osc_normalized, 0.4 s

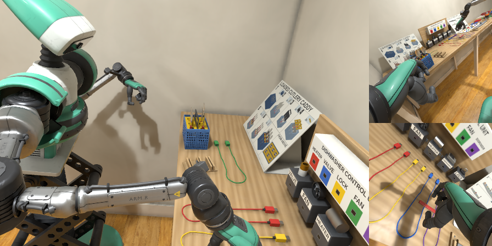R 526 -497 86, -9 -2 -100, 99 -9 -8, 26, tips 16 18 107, 16 75 108, 6 44 74, -10 40 66, -21 39 60. L 303 284 122, 9 -48 -87, -76 53 -37, 19, tips 16 -23 107, 17 -71 108, 6 -43 74, -10 -41 66, -21 -40 59. Base. Camera 342 -846 583, 15 89 -43, 99 -13 7

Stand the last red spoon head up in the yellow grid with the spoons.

[0.008, -0.563, -0.138, 0.042, -0.064, -0.068, 0.44, 0.000, 0.000, 0.000, 0.000, 0.000, 0.000, 0.000, 0.000, 0.000, 0.000, 0.000, 0.000, 0.000, 0.000, 0.000, 0.000, 0.000, 0.000, 0.000, 0.000, 0.000, 0.59, 0.000, 0.000, 0.000, 0.000, 0.000, 0.000, 0.000, 0.000, 0.000, 0.000, 0.000, 0.000, 0.000, 0.000, 0.000, 0.000, 0.000, 0.000]
